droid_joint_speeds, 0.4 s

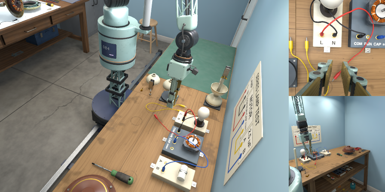R joints -57 45 115 -28 16 0, 471 592 130, 17 3 -98, 98 -11 17, 24. Torso joints 227. Base. Camera 1270 711 840, -71 -25 -66, -40 91 10

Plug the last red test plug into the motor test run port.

[0.00, 0.28, -0.74, 0.47, 1.31, 0.00, 0.86, 0.000, 0.000, 0.000, 0.000]
